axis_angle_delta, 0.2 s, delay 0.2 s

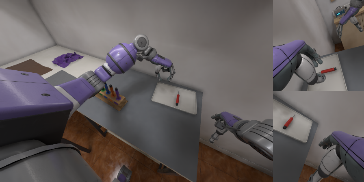R 457 -158 915, 0 0 -100, 100 0 0, 96, tips 15 -12 123, 21 106 124, 4 106 125, -13 107 122. L 550 133 993, -2 -27 -96, -45 86 -23, 28, tips 15 -26 124, 24 -68 126, 7 -68 125, -10 -40 66. Base. Head 34 49. Camera 145 44 1327, 54 37 -75, 57 -82 0

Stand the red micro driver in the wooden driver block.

right position: 0.0 0.0 0.0; rotation: 0.97 0.08 0.23 0.1
left position: 3.6 -7.1 -5.2; rotation: 0.72 -0.27 -0.64 14.0; gripper: 2.8; thumb: 0.0 0.0 0.0; index: 0.0 0.0 0.0; ring: 0.0 0.0 0.0
base: 0.0 0.0 0.0
head: -0.1 0.0
